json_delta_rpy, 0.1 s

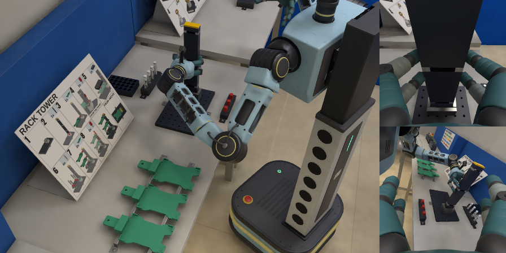R 300 -90 337, -12 99 -9, 89 15 43, 112, tips 19 -66 131, 19 66 131, -19 66 131, -19 -66 131. L 420 221 198, 41 -87 -27, -90 -43 0, 47, tips 18 32 130, 19 -32 131, -19 -32 131, -19 31 131. Base. Camera -487 1135 1117, 50 -51 -70, -70 -71 0

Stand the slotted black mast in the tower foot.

{"left": {"position": {"x": 0.4, "y": 0.2, "z": -1.7}, "grip": 0.29}}
